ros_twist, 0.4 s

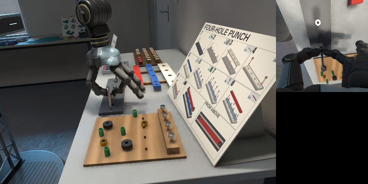R 621 -122 58, 6 0 -100, 99 -9 6, 10, tips 0 -19 158, 30 110 168, 0 15 160, -30 110 168. Base. Camera 768 -801 360, -7 91 -40, 100 4 -8

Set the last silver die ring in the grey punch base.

twist: {linear: {x: 0.000, y: 0.000, z: -0.013}, angular: {x: 0.00, y: 0.00, z: 0.00}}
gripper: {position: 0.000}
thumb: {thumb_x: 0.000, thumb_y: 0.000, thumb_z: 0.000}
index: {index_x: 0.000, index_y: 0.000, index_z: 0.000}
middle: {middle_x: 0.000, middle_y: 0.000, middle_z: 0.000}
ring: {ring_x: 0.000, ring_y: 0.000, ring_z: 0.000}
cmd_vel: {linear: {x: 0.000, y: 0.000}, angular: {z: 0.000}}
